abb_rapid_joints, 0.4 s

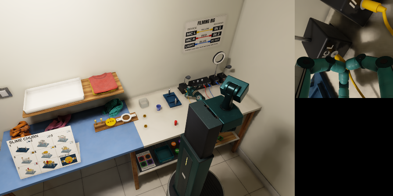R joints -72 34 71 45 -23 137, 239 677 840, 3 74 -67, -3 -67 -74, 2, tips 0 -6 133, 10 6 137, -9 5 136. Torso joints 537. Base. Camera -690 -606 2196, 27 69 -68, 92 -38 -2
MoveAbsJ [-71.8,34.3,70.5,44.6,-23.4,137.4], vmax, fine, tool0;
g_MoveTo 2.2;
Set_thumb [0.0,-5.5,133.4];
Set_index [10.3,5.9,136.8];
Set_middle [-9.4,5.4,136.3];
Set_torso [536.9];
Set_base [0.0,0.0,0.0];

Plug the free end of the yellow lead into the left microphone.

MoveAbsJ [-71.7,34.3,70.4,45.5,-23.2,136.4], vmax, fine, tool0;
g_MoveTo 0.0;
Set_thumb [0.0,-1.6,131.4];
Set_index [-1.6,-1.0,127.8];
Set_middle [1.6,-0.6,128.4];
